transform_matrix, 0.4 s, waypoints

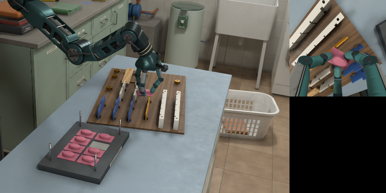R 555 -342 127, 2 -1 -100, -100 -1 -2, 37, tips 0 -24 152, 25 14 153, -25 14 153. Base. Camera 218 -1759 800, 21 88 -44, 98 -19 8
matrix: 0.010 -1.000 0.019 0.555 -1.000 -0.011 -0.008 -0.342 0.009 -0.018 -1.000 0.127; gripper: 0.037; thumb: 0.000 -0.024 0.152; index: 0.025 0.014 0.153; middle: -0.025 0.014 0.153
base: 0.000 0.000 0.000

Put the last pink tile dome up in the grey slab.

matrix: 0.011 -1.000 0.018 0.555 -1.000 -0.012 -0.011 -0.342 0.011 -0.018 -1.000 0.127; gripper: 0.023; thumb: 0.000 -0.019 0.151; index: 0.014 0.008 0.149; middle: -0.015 0.008 0.149
base: 0.010 -0.001 -0.217
